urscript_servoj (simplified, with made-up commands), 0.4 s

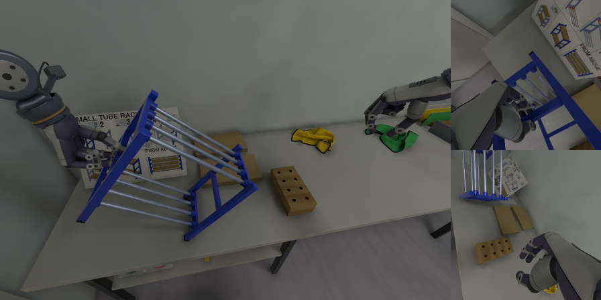R joints 102 76 -80 90 114 -81 -32, 516 -401 365, 0 0 -100, 65 76 0, 23, tips 15 28 124, 24 65 125, 6 66 125, -10 40 66, -22 39 59. L joints 135 69 -121 115 116 -83 145, 455 258 331, 17 -75 -63, 13 -62 77, 7, tips 15 -27 125, 22 -49 123, 5 -49 120, -10 -43 56, -22 -42 51. Torso joints 663. Base. Camera 131 0 633, 75 0 -66, 0 -100 0
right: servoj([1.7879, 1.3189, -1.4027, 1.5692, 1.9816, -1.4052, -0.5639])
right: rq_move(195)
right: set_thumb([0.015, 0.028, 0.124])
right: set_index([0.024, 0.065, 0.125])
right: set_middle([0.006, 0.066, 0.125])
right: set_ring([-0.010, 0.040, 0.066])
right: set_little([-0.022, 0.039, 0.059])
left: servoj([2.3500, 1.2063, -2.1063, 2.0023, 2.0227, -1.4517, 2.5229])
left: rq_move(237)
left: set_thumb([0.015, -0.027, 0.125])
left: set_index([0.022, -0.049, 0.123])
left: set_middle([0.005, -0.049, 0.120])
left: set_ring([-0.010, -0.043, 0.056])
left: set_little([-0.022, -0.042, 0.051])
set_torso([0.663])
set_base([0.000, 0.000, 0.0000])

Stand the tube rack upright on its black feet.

right: servoj([1.7910, 1.3200, -1.4011, 1.5717, 1.9809, -1.4086, -0.5614])
right: rq_move(194)
right: set_thumb([0.015, 0.027, 0.124])
right: set_ring([-0.010, 0.040, 0.065])
right: set_little([-0.022, 0.039, 0.060])
left: servoj([2.2434, 1.4873, -2.1443, 1.9656, 1.9715, -1.4140, 2.2361])
left: rq_move(255)
left: set_thumb([0.024, -0.086, 0.087])
left: set_index([0.017, -0.025, 0.108])
left: set_middle([0.004, -0.031, 0.108])
left: set_little([-0.021, -0.042, 0.051])
set_base([0.000, 0.000, -0.0004])
